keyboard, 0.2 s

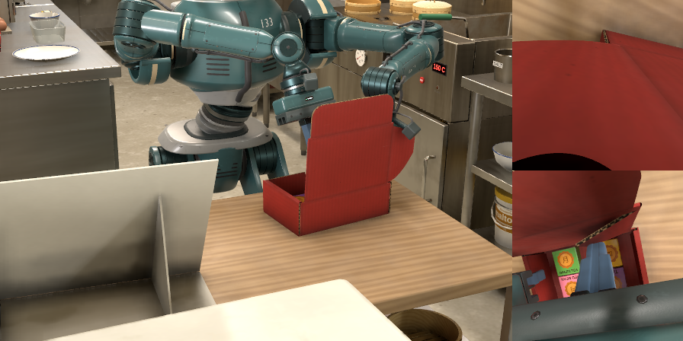R 118 529 1455, 27 90 -33, -88 9 -47, 0. L 243 625 1555, 0 100 1, -88 0 -48, 10. Base. Camera 680, 0 36 93, 100 0 0

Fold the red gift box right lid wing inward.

R> a18 r24 w11 i5 e3 l2 L> x1
